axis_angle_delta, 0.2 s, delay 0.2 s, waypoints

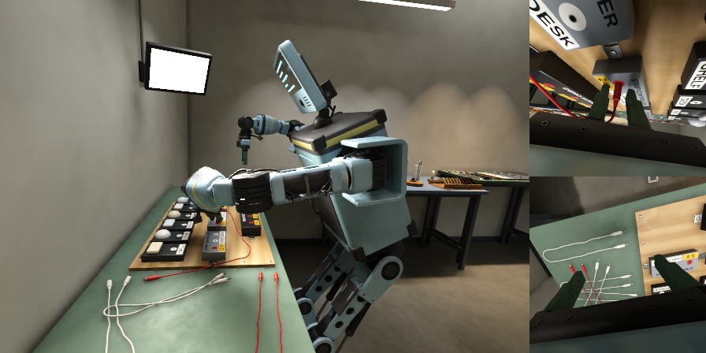R 354 -507 219, 0 0 -100, 0 100 0, 110. L 489 -65 54, -33 -56 -76, 86 -51 0, 27. Base. Camera 454 924 443, -15 -97 -21, -99 14 5

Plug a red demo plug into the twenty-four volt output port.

right position: -0.1 0.0 0.0; rotation: -0.70 0.68 -0.23 0.1
left position: 0.5 1.0 1.6; rotation: 0.40 -0.43 -0.81 0.6
base: 0.0 0.0 0.0
